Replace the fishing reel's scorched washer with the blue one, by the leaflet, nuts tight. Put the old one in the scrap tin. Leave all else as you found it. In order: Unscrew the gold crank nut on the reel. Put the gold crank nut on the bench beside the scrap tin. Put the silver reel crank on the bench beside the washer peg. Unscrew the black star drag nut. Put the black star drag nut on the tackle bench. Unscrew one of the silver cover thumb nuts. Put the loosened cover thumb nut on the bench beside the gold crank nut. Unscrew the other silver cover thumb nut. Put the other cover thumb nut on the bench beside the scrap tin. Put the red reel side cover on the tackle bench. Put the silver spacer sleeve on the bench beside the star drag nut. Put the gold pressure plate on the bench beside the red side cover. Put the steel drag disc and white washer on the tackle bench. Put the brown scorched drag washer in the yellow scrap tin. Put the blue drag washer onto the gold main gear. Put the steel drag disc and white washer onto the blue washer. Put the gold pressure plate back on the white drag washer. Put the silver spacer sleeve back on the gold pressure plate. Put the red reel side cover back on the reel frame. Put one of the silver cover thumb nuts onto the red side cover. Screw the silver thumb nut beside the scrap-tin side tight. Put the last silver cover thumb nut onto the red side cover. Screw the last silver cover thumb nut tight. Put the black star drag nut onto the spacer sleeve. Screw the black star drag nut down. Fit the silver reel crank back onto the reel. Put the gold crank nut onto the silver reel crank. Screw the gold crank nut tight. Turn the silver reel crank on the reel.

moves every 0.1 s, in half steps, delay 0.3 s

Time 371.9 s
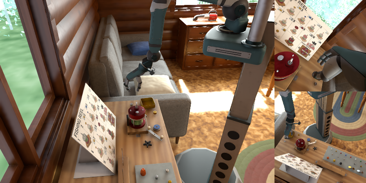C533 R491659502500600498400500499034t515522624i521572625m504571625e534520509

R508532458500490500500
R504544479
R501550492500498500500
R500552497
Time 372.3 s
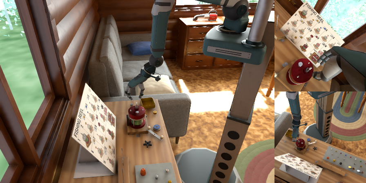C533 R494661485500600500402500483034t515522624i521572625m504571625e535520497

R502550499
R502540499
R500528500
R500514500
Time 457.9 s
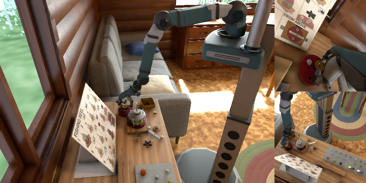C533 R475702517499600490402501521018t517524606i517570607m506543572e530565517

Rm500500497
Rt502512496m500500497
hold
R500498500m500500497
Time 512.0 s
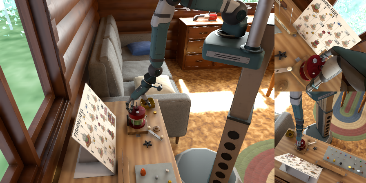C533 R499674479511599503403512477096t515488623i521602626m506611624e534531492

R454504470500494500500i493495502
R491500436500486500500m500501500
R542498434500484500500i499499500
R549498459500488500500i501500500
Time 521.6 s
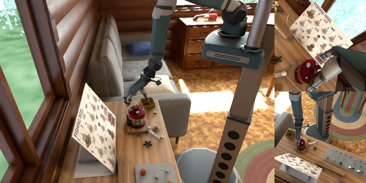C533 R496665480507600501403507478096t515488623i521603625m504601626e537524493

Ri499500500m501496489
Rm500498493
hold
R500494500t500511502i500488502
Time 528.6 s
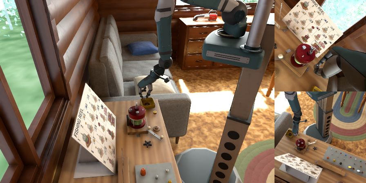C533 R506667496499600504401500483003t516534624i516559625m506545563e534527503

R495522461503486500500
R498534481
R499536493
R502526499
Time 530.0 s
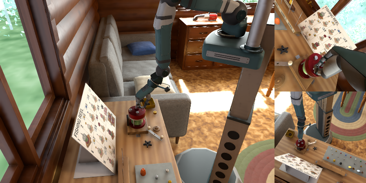C533 R503673481497600509406500465004t515534624i516560626m507544564e534532491

R500504500
hold
R502502499
R502502499
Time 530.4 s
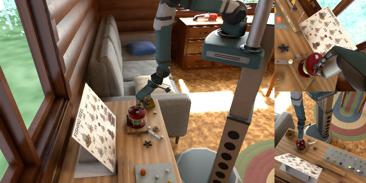C533 R503674482496599511407500462004t515534624i516560626m507544564e534533491

R500502500
hold
R498500501
R500500503
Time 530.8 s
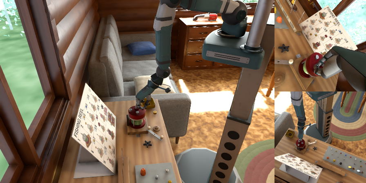C533 R503674481496599510407500462004t515534624i516560626m507544564e534534491

R502500503
R504502502t501506499i501493498
R502502499t501508498i501492497
R500502497500498500500t501505499i501495498
hold
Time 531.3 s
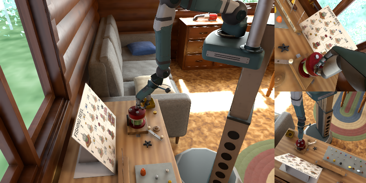C533 R503675482496599511407500462003t515534624i516560626m507544564e534534491

R500502500500500500500
R498504501
R498506501
hold
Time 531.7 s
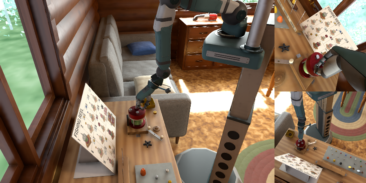C533 R503675482495599511408500462003t516534624i516560625m507544564e534534491

Rt501507498i500493498
Rt502508498i501492498
Rm500500499
Rt502506498i501494498
R502500499504494502500t500502499i500498499
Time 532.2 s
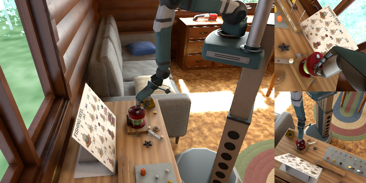C533 R503676482496599511408500462003t515534624i516559625m507544564e533535491

R500500497505490503500t500499500i500501500m500500501
R505496496503492510500t500497500i500503500
R509492495498496517500t500495500i499505500
R518494491490502523500t500488500i499512500m500501503
R527498489484504528500t500491500m500501504
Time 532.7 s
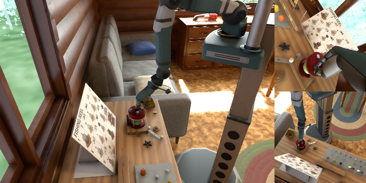C533 R503676482494599513409500459005t515533624i516560625m507544564e533535491

R529504488478508527500i500506500m500500504
R526512487476510524500m500498506
R517520492473512521500m500498506
R509524498475514520500
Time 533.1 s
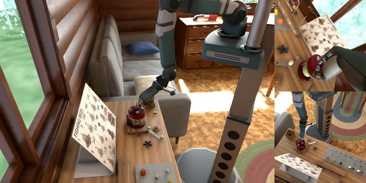C533 R506674480479597507410484459020t515523624i515571625m507545567e533539489

R495520509480512516500
R485512520489512511500
R488506527495510507500
R501502530498508501500
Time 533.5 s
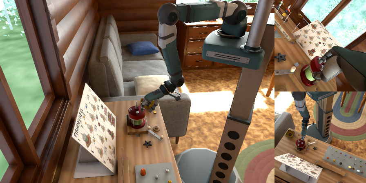C533 R509678478464593493411464472022t515521624i515572625m507543574e532553488

R511500527500506500500
R513498520500504500500
R518500514i500496499
R523500510i500494499
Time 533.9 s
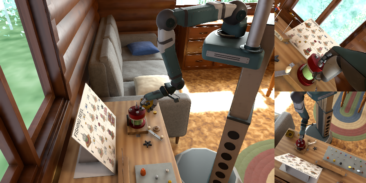C533 R507679482459591490412458480022t515521624i515574626m507543574e531558492

R533500510
R538500506i502493500
R529500485500494500500
R514500463500488500500i500501500
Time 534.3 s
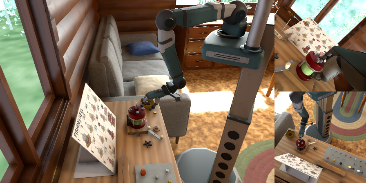C533 R510679485459591491411458482024t515521624i514576625m507543574e531559493

R488500456500488500500
R466500463500492500500
R456500486500500500500
R457498510500506500500
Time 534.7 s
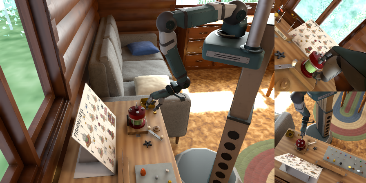C533 R515679483459591490412458479021t515521624i516570625m507543574e531560490

R477498526500508500500
R495498529500508500500
R510500525500506500500
R514500522500504500500i500498500
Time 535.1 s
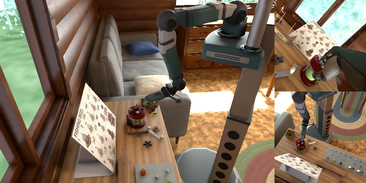C533 R508679479459591490412458478021t515521624i515572625m507543574e531558489

R520500515
R523500510500502500500i501495500
R532500508i501494500
R536500504i501493499
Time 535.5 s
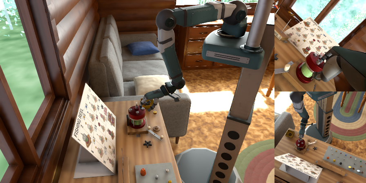C533 R508679484459591491411458481023t515521624i515576625m507543574e531558493

R530500484500494500500
R516500462500488500500i500501500
R488500456501488502500
R466500463500492500500
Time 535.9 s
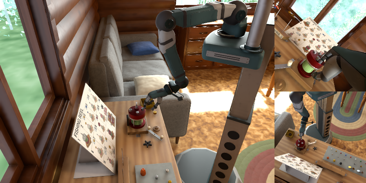C533 R513679486459591491411458482021t515521624i515571625m507543574e531560494

R456500486500500500500
R457498510500506500500
R475498527500508500500
R495500529500508500500
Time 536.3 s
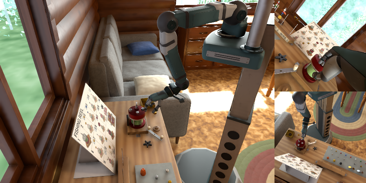C533 R512679479459591489413458476021t515521624i515572625m507543574e532559488

R510500525500506500500
R516500520500504500500
R520500515
R524500512500502500500i500495499
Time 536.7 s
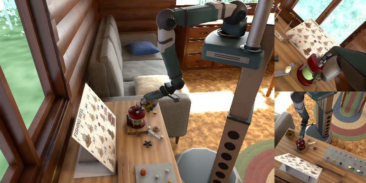C533 R507679482459591491412458480022t515521624i515573626m507543574e531558492

R533500510i501493499
R536500504
R530500484500494500500
R514500463500488500500i500501500
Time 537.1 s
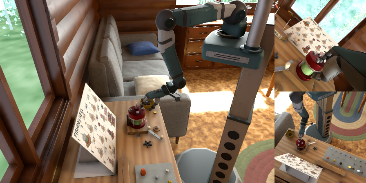C533 R510679485459591491411458482024t515521624i514576626m507543574e531559494

R488500456500488500500
R466500463
R456498486500500500500
R457498510500506500500
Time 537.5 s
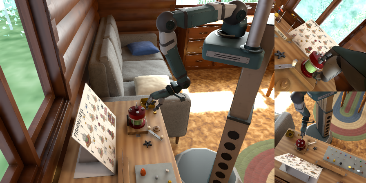C533 R515679483459591490412458479021t515521624i516571625m507543574e531561490

R477498526500508500500
R498500530500508500500
R510500525500506500500
R513500520500504500500i500498500
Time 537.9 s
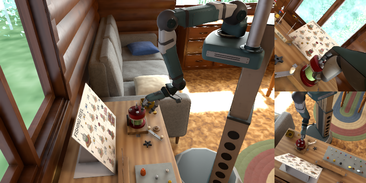C533 R508679479459591490412458478021t515521624i515572625m507543574e531558489

R518500516
R524500512500502500500i500495500
R533500510i500493500
R539500505
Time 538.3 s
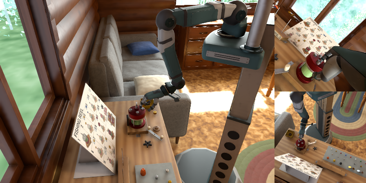C533 R508679484459591491411458481024t515521624i515576625m507543574e531558493

R530500484500494500500
R514500463500488500500i500501500
R488500456501488502500
R466500463500492500500
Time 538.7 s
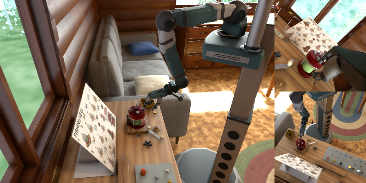C533 R514679486459591491411458482021t515521624i515571626m507543574e531560494

R456500486500500500500
R457498510500506500500
R477498526500508500500
R495498529500508500500
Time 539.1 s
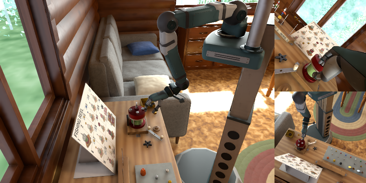C533 R512679479459591489413458476021t515521624i515572626m507543574e532559488

R510500525500506500500
R513500520500504500500
R510500513
R507500505i501495499
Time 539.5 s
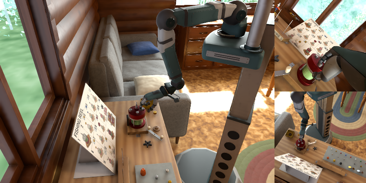C533 R507679482459591491412458480022t515521624i515574626m507543574e531558492

R504500502
Ri501495499
R503500500500500500500i501494499
hold
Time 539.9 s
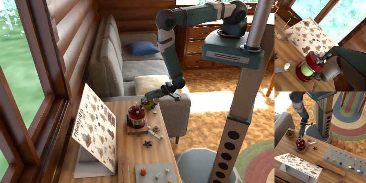C533 R508679485459591491411458482023t515521624i514575626m507543574e531558493

Ri501494499
hold
R510500500
R518500504
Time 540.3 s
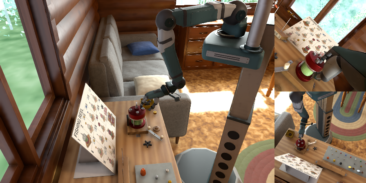C533 R508679485459591492411458482022t515521624i515574625m507543574e531559493

R531500507500500500500i501494500
R538500506
R530500487500494500500i500499500
R519500465500490500500i500503500
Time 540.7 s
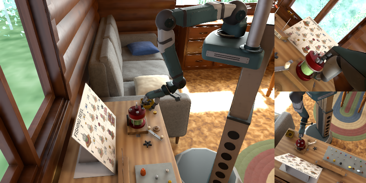C533 R509679486459591492411458482022t515521624i515573625m507543574e531559494

R494500457500488500500i499504500
R469500461500492500500
R455498482500498500500
R457498506500504500500
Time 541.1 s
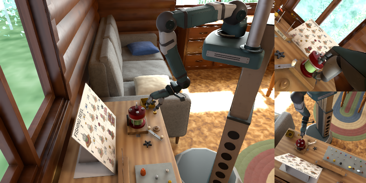C533 R515679483459591490412458479020t515521624i516569625m507543574e531561491

R468498525500508500500
R486500534500510500500
R505500529
R518500519500504500500
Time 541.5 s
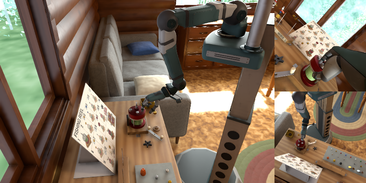C533 R508679479459591490412458477021t515521624i515572625m507543574e532558489

R523500513
R526500507i501498500
R532500505
R536500504i502495500
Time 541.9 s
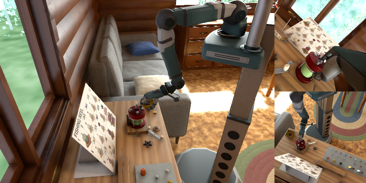C533 R507679484459591491411458481022t515521624i514574625m507543574e531558493

R531500488500494500500i501495500
R517500466500490500500i500499500
R492500458500490500500
R469500461500492500500i500501500
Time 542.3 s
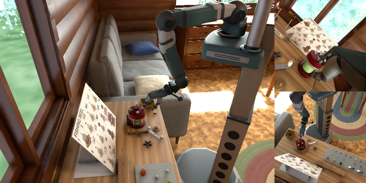C533 R513679486459591491411458482022t515521624i515573625m507543574e531560493

R455500482500498500500
R452498504500504500500
R467498523500508500500
R489498534500510500500
